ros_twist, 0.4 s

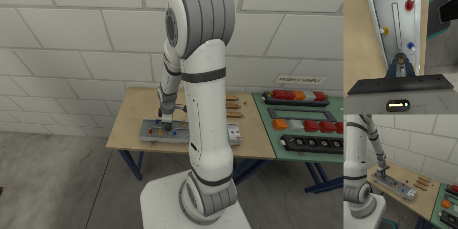R 431 29 99, -1 0 -100, -94 35 1, 21. Base. Head -15 52. Camera -3 130 747, 60 -17 -78, -27 -96 0

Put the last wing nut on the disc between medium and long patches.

twist: {linear: {x: 0.028, y: -0.163, z: 0.049}, angular: {x: 0.00, y: 0.00, z: 0.31}}
gripper: {position: 0.027}
cmd_vel: {linear: {x: 0.000, y: 0.000}, angular: {z: 0.000}}
head: {pan: 0.00, tilt: 0.00}
